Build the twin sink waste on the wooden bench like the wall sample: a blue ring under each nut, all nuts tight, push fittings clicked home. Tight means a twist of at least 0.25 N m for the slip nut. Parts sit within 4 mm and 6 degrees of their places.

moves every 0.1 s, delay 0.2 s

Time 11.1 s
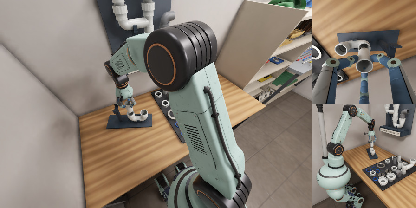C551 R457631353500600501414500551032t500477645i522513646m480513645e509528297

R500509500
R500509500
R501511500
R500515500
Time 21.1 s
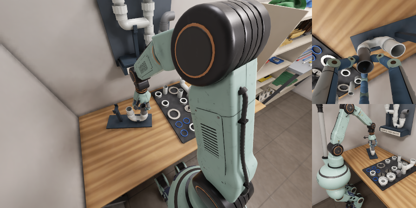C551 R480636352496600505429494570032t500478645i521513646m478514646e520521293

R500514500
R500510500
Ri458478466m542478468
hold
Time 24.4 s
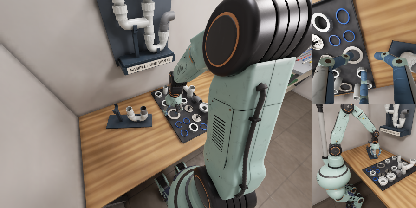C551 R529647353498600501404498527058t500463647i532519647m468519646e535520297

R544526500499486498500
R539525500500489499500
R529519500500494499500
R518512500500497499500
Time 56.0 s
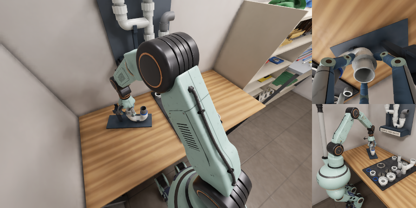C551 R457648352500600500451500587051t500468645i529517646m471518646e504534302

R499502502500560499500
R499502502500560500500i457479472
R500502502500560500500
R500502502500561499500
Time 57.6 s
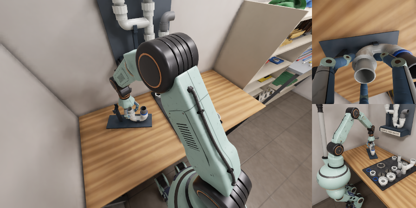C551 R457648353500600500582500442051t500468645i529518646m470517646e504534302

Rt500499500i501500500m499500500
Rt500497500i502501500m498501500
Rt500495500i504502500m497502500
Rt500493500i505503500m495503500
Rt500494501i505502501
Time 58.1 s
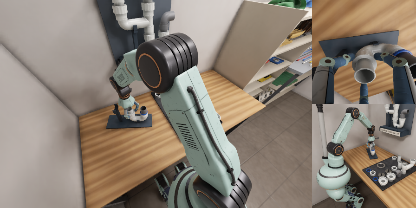C551 R457648353500600500582500442057t500465646i531519646m467519646e504534303

Ri503501501m498501501
R500500500500498500500
R500500500500485500500
R500500500500470500500
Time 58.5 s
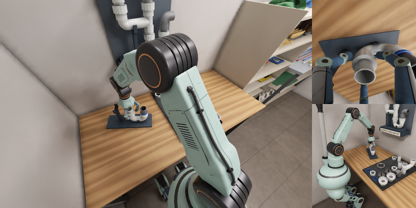C551 R457649353500600500582500443068t500459646i536521647m463521646e504534303

R500500500500456500500
R500500500500446501500
R500500500500442501500
R500500500500441500500
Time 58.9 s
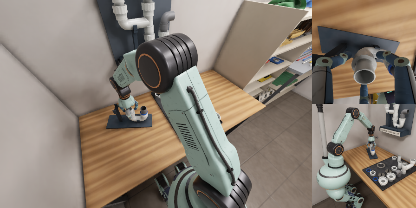C551 R457649353500600500600500491068t500459647i536521647m464521647e504534303

R500500499500441500500
R500500499499441500500
R500500500499441501500
R500500500500441501500
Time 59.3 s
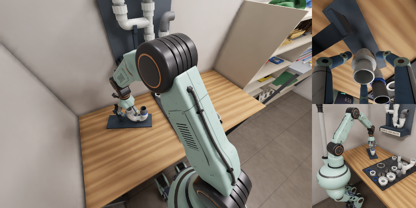C551 R457649353500600500570500572068t500459647i536521647m464521647e504534302

R500500500500441500500
R500500499500440500500
R500500499499441501500
R501500500499441500500
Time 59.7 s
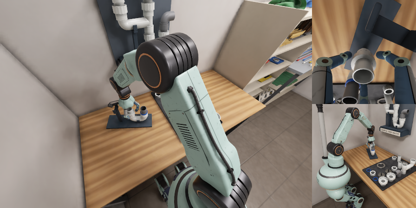C551 R457649353500600500488500599068t500459647i536521647m464521647e504534302

R501500501500441500500
R500500500500440501500
R500500500500440501500
R501500500500440500500
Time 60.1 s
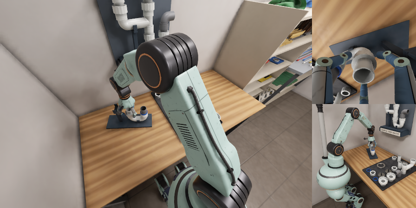C551 R457649353500600500415500553068t500459647i536521647m464521647e504534302

R501500500500440500500
R500500500500440500500
R500500500500441500500
R500500500500440500500
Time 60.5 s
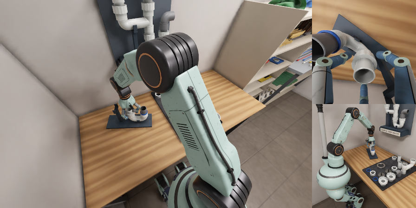C551 R457649353500600500406500467068t500459647i536521647m464521647e504534302

R500500501500441501500
R500500501499441501500
R500500501500440500500
R499500500500441500500
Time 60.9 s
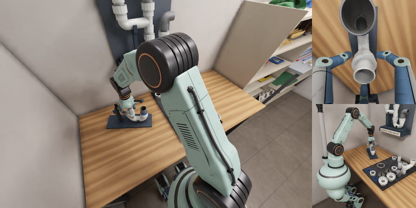C551 R457649353500600500467500406068t500459647i536521647m464521647e504534303

R499500500500450500500
R500500500500462500500
R500500500500479501500
hold
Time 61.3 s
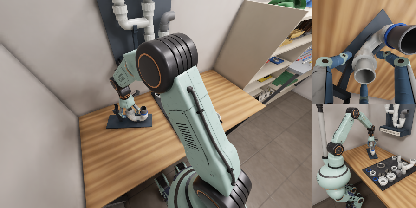C551 R457649353500600500544500410068t500459647i536521647m464521647e504534303

hold
hold
Rt500505500i495497500m505497500
hold
Rt500505500i495497500m505497500
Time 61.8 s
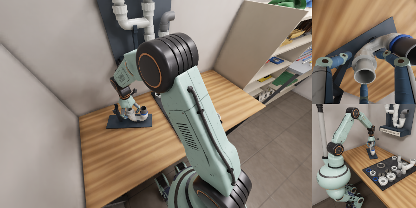C551 R457649353499600500554500416067t500459647i536521647m464521647e504534303

R500500500500502499500t500505500i495497500m505497500
R500500500500514499500t500505500i495497500m501500500
R500500500500529500500t500505500i499500499
R501500500500544500500t500513496i482491493m518489493
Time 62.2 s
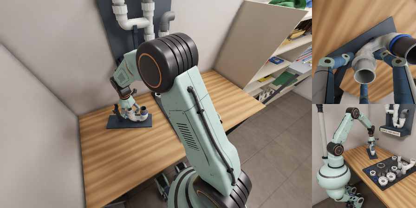C551 R457649353500600500551500414056t500465647i531518647m468518647e504534303

R501500500500555500500t500525489i466481482m534479482
R500500499500559499500t500535481i456475470m544473469
R500500499500560499500t500534482m543474470
R500500499500560500500i457477471m543475471
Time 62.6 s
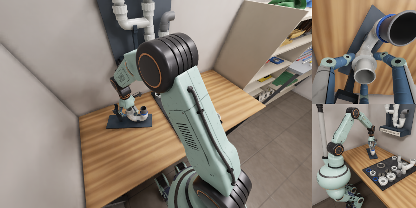C551 R457649353500600500484500401052t500468646i530516646m470518646e504534303

R499499499501559500500
R499499499500559499500
R499499500500560499500
R499499500500560499500
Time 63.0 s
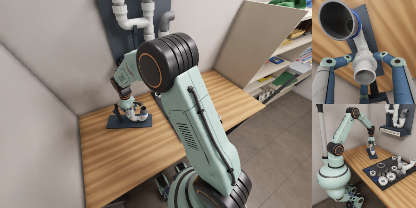C551 R457649352500600500413500451051t500468646i530516646m470517646e504534302

R498499500500559500500
R498499500500560500500
R498499501500559499500
R498499501500559499500i456479471
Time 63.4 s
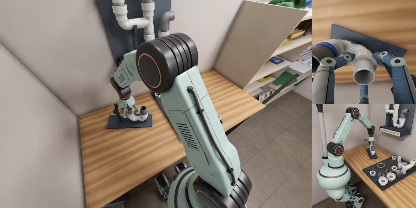C551 R457649352499600499407500537051t500468646i530516646m470517646e504534303

R499499501501560499500
R499499501500560499500
R499499502500560500500
R499499502500560500500
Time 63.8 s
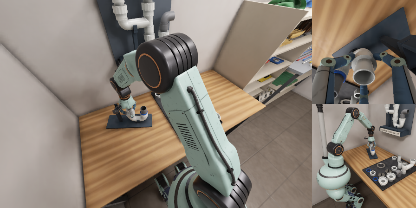C551 R457649352500600500471500596051t500468646i529516646m470517646e504534303

R500499502500560499500
R500499502500560499500
R500499502500559500500
R501499501500560500500
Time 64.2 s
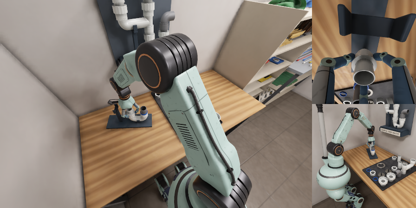C551 R457649353500600500557500582051t500468646i529516646m469517646e504534303

R501499501500559499500
R501500501500559499500
R501499501500558500500
R501499501500549500500i458478472m544477472
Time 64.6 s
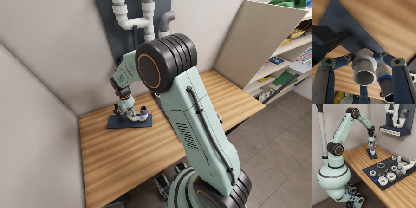C551 R457649353500600500600500507051t500468646i529517646m469517646e504534303

R501499500500538500500
R501499500500521500500
hold
R500499500500501500500
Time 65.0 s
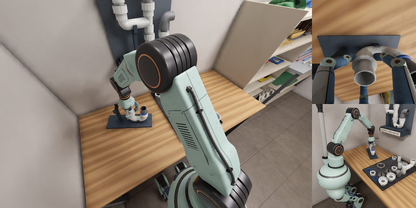C551 R457649353500600500583500444051t500468646i529517646m469517646e504534303

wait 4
R501499500
R501498499
hold
Ri457478472m544477471
hold
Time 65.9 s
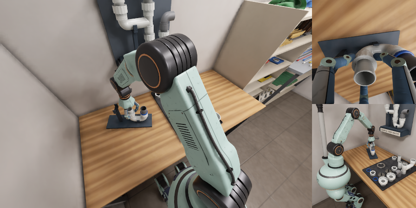C551 R457649353500600500582500442051t500468646i529517646m469517646e504534303

hold
Rt500518494i475488490m525487490
Rt500499500i499500500m501500500
Rt500498500i502501500m498501500
Rt500496500i503502500m497502500
Rt500494500i505503500m496503500
Rt500493500i505503500m496503500
Rt500495500m498502500
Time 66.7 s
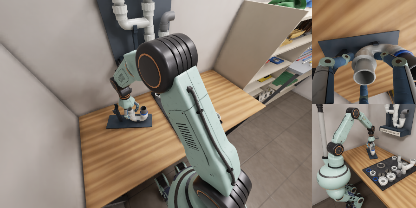C551 R457649353500600500582500442058t500464646i532518646m467519647e504534303

Rt500498500i502501500
R500500500500492500500
R500500500500479500500
R500500500500464500500
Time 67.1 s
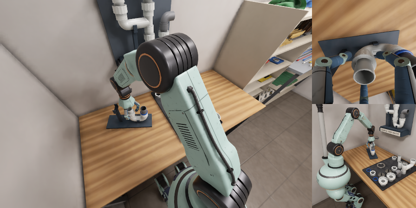C551 R457649353500600500583500444067t500458646i536521646m464521647e504534303

R500500500500452500500
R499500500500444500500
R499500500500442501500
R500500500499443501500
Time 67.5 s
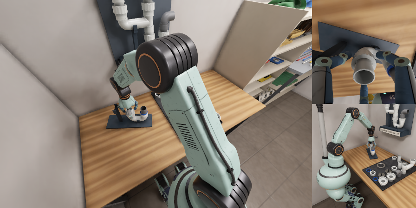C551 R457649353500600500600500499067t500458646i536521646m464521647e504534303

R501500500499443500500
R500500500500442500500
R500500499500442501500
R500500499500448501500
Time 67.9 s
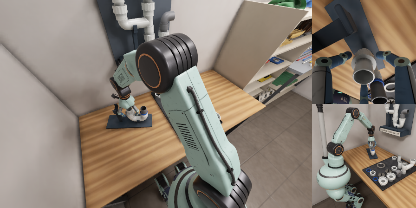C551 R457649353500600500565500576067t500458646i536521646m464521647e504534303

R500500500500457500500
R500500500500471500500
R500500500500487500500
hold
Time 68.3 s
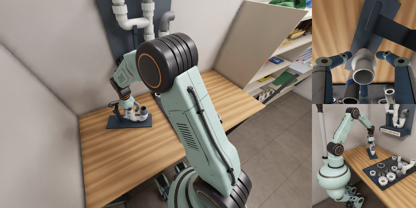C551 R457649352500600500499500600067t500458646i536521646m464521647e504534302

hold
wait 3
R500501500
hold
hold
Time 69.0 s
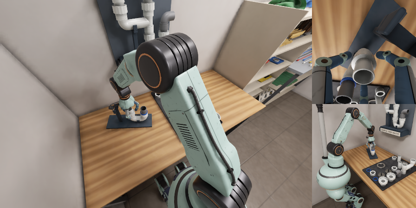C551 R457649352500600500493500600067t500458646i536521646m464521647e504534302

hold
Rt500504500i496498500m504497500
hold
Rt500504500i496498500m504497500
Rt500504500i496498500m505497500
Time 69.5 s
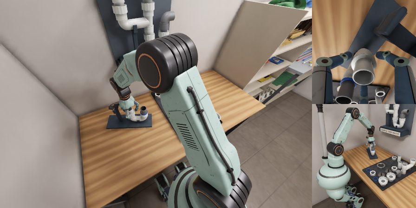C551 R457649352500600500493500600062t500461646i534519646m466519647e504534302

Rt500504500i496498500m505498500
Rt500504500i496498500m501500500
Ri495497498m506497498
Rt500511497i485491495m517490494
Rt500519493i475485489m526485488
Rt500521492i473484487m528484486
R500500500500507500500m527484487
R499500500500520500500i474485488
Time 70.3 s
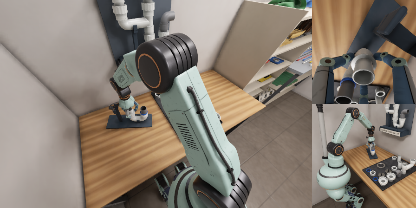C551 R457649352500600500493500600052t500466646i530517646m471517646e504534302

R499500500500534500500
R499500500500546500500
R499500500500553500500
R500500500500556499500
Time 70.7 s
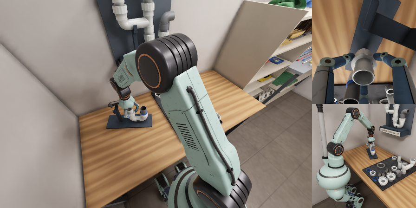C551 R457649353500600500530500595052t500466646i529517646m471517646e504534303

R500500501500556499500
R499500501500556500500
R499500501501551500500
R500500501500541499500i472488488m524481488
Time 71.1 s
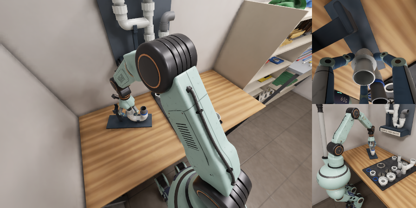C551 R457650353500600499590500543052t500466646i530516646m471518646e504534303

R500500501500528499500i470495489m521475488
R500499501500513500500i467499488m517471488
R500499501500505500500i467502489m516468488
Ri466503489m515466487
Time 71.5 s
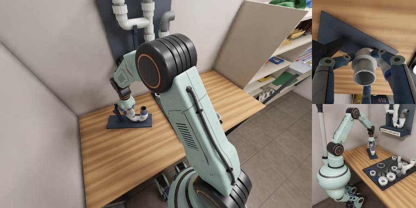C551 R457650353500600500600500494052t500467646i533508645m477526645e504534303

hold
Rt500510497i484497495m512483494
Rt500501500i500499500m501501500
Rt500498500i502501500m499502500
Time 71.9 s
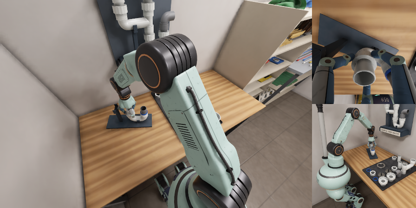C551 R457650353500600500600500494052t500466646i532508645m476525646e504535303

Rt500496500i503503500m497502500
Rt500492500i506508500m491501500
Rt500492500i505510501m490501500
Rt500496501i502509501m490495501
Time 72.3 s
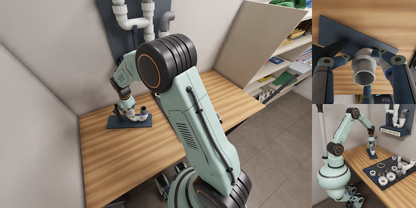C551 R457649353500600500600500491061t500461646i536511646m473528646e504535303

Ri500506501
R500497500i499504500m497495500
R500490500m499497500
R500479500
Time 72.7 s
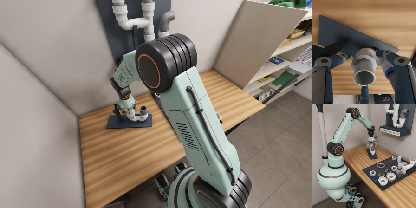C551 R457649353500600500600500491070t500457647i538520647m463523647e504534303

R500468500
R503465499500499500500
R508470499
R520479498500493500500
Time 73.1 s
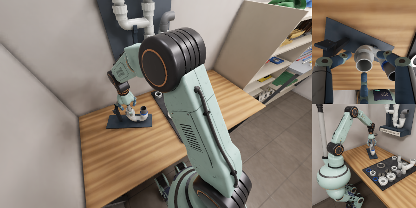C551 R457637353500600500600500491070t500457647i537521646m463522647e507529299

R535488495500483500500
R546494493500472500500
R550499493499462500500
R550503493499456500500
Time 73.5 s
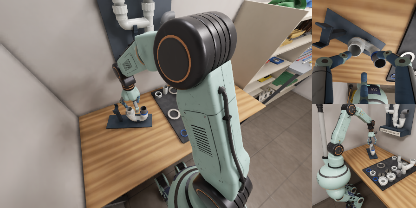C551 R471631351499600500599500516070t500457647i537521646m463522647e517522293

R550506494500454500500
R549508494500455500500
R548509493500454500500
R548510493500454500500
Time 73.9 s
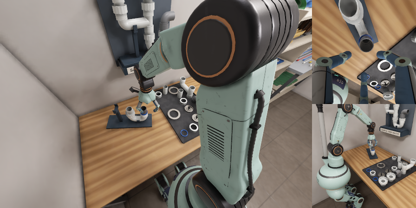C551 R493633347499600500568501573070t500457647i537521646m463522647e526517288

R548512493500454499500
R548513493500454499500
R547515493500453500500
R547516494500454500500
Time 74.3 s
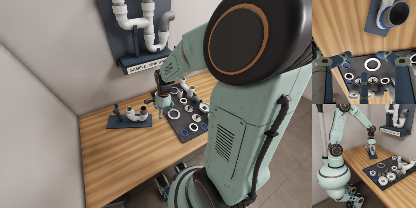C551 R514638344499600500505500600070t500457647i537521646m463522647e532515285

R547517494500454500500
R546518493500453499500
R546519493500453499500
R545521494500454500500
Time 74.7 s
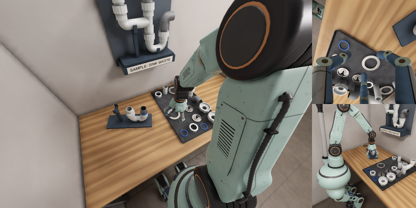C551 R534646341499600500440500580070t500457647i537521646m463522647e536515288

R545523494500455500500
R544524494501460500500
R541524494501469499500
R533521495500481499500
